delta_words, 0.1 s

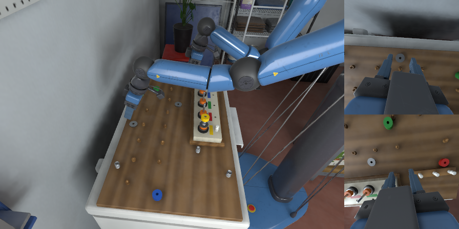R 97 526 866, -24 97 1, 3 0 100, 39. L -155 558 606, -32 94 7, 21 0 98, 48. Base. Camera 654, 2 69 73, 100 -2 0

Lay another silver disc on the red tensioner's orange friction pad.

R down 22 L down 21
